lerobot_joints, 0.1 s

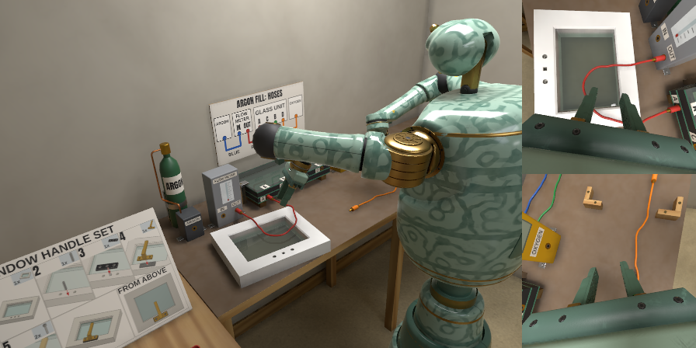R joints 103 35 -118 108 -147 109 -74, 475 -260 140, 22 -47 -85, -91 -42 0, 38. L joints 102 36 -117 107 -146 108 -76, 480 257 143, 21 45 -87, 90 -43 0, 38. Torso joints 401. Base. Camera -378 899 749, 75 -50 -43, -58 -81 -9
{"right_j1.pos": 102.6, "right_j2.pos": 35.3, "right_j3.pos": -118.1, "right_j4.pos": 108.1, "right_j5.pos": -146.9, "right_j6.pos": 109.1, "right_j7.pos": -74.1, "right_grip.pos": 35, "left_j1.pos": 102.3, "left_j2.pos": 35.6, "left_j3.pos": -116.6, "left_j4.pos": 106.9, "left_j5.pos": -145.7, "left_j6.pos": 108.3, "left_j7.pos": -75.6, "left_grip.pos": 35, "t1.pos": 401.2, "forward.pos": 0.0, "left.pos": 0.0, "turn_left.pos": 0.0}

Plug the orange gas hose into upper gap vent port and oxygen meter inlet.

{"right_j1.pos": 102.5, "right_j2.pos": 35.3, "right_j3.pos": -118.1, "right_j4.pos": 108.0, "right_j5.pos": -146.9, "right_j6.pos": 109.1, "right_j7.pos": -74.1, "right_grip.pos": 35, "left_j1.pos": 102.3, "left_j2.pos": 35.6, "left_j3.pos": -116.6, "left_j4.pos": 106.9, "left_j5.pos": -145.6, "left_j6.pos": 108.3, "left_j7.pos": -75.7, "left_grip.pos": 35, "t1.pos": 401.2, "forward.pos": -14.1, "left.pos": -45.3, "turn_left.pos": 0.0}
